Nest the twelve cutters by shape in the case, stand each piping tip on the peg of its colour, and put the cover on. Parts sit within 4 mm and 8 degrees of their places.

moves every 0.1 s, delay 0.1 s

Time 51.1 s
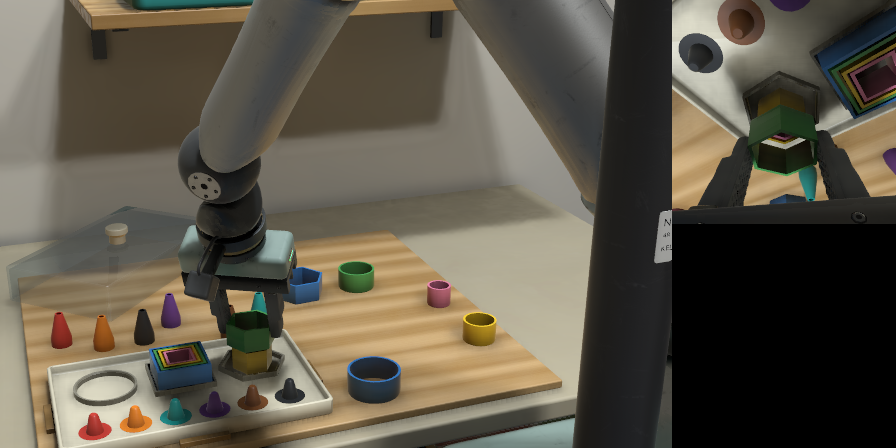C520 R481624486507593537402500519047e521504419

R500518500
R500508499500500500510
R501502500500500500507
hold
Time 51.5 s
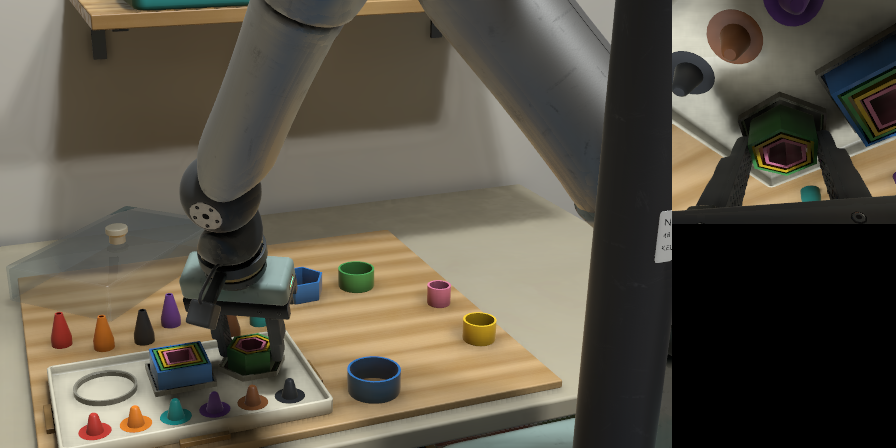C520 R481630486507592537402500519057e516508420

R500500500
hold
R500497500
R500492500
R500483501
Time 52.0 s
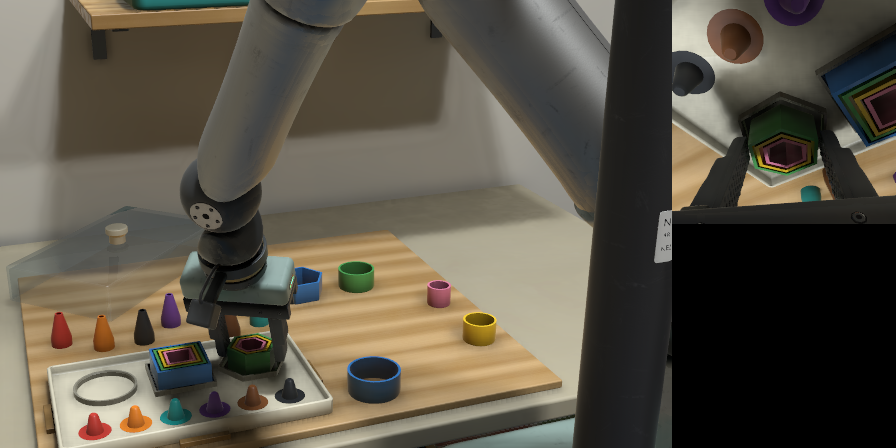C520 R482630486507592537402500519054e517507420

R501477505499500500505
R505481521498499501500
R509490538497498501504
R509496546496498501500
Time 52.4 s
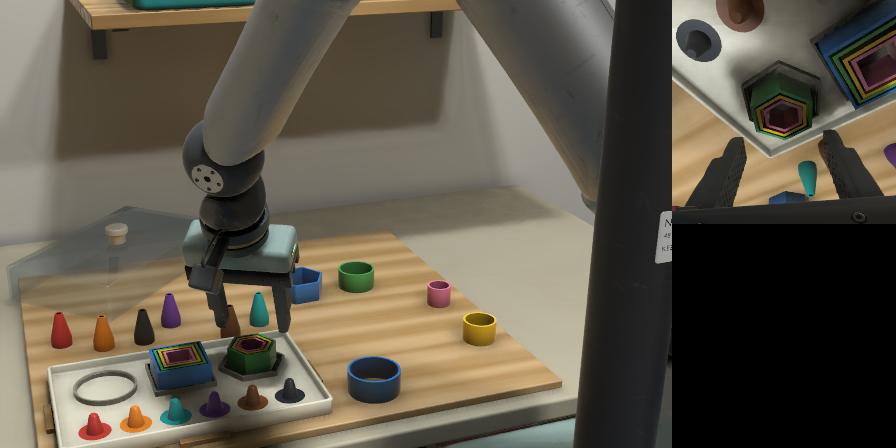C520 R483622490506593536402500518059e522503423

R510498546495498501505
R510500546495498500500
R510501546495498500500
R510503545496498501500
